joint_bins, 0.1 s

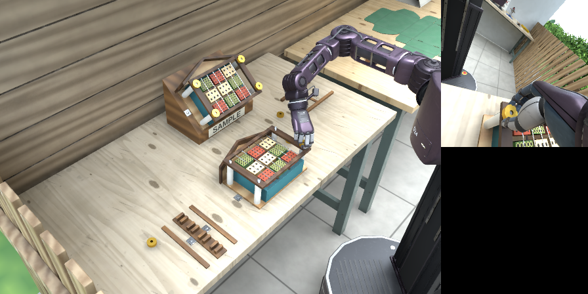R joints 91 55 -101 105 121 -61 -67, 423 -136 121, 0 0 -100, -25 97 -1, 21, tips 14 22 106, 19 57 105, 3 54 104, -8 34 55, -18 33 50. Torso joints 662. Base. Camera 718 924 1076, -1 -74 -67, -100 2 0

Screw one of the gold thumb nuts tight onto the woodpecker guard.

128 131 127 132 125 135 138 20 128 128 128 128 128 128 128 128 128 128 128 128 128 128 128 128 128 128 128
